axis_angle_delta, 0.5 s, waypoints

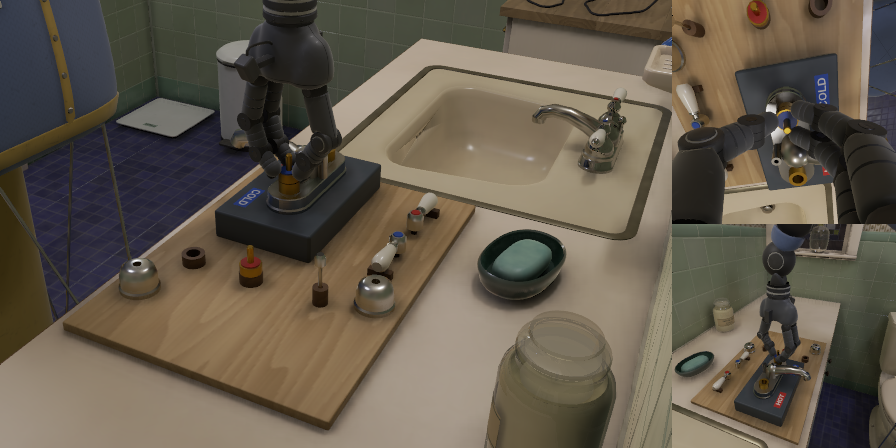R 579 35 112, 0 1 -100, -99 15 0, 11, tips 0 -17 176, 15 16 178, -15 17 178. Camera 1051 -683 543, -42 74 -52, 86 51 3

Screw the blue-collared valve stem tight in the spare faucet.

position: -0.2 -0.2 -0.4; rotation: -0.01 0.00 -1.00 54.9; gripper: 0.0; thumb: 0.0 0.3 -0.1; index: 0.0 -0.1 0.0; middle: 0.0 -0.2 -0.1
